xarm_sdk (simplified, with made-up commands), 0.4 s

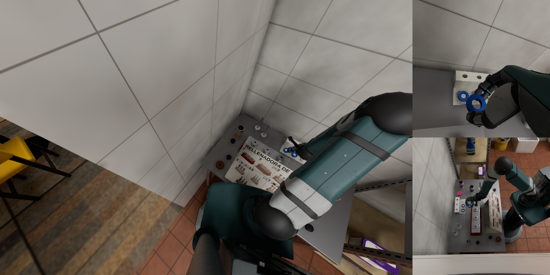R 483 -236 166, 21 20 -96, 58 -82 -5, 33, tips 16 22 124, 24 70 125, 6 70 125. Base. Camera 5 189 931, 49 12 -86, 24 -97 0
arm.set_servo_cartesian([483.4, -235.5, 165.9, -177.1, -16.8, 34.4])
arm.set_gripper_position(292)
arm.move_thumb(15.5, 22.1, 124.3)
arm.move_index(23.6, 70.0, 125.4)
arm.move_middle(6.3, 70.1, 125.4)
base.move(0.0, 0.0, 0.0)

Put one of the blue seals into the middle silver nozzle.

arm.set_servo_cartesian([473.3, -138.2, 182.7, -176.2, -16.4, 44.0])
arm.set_gripper_position(161)
arm.move_thumb(16.3, 33.9, 121.5)
arm.move_index(22.6, 63.1, 124.1)
arm.move_middle(6.2, 64.8, 123.2)
base.move(0.1, 0.0, 0.0)
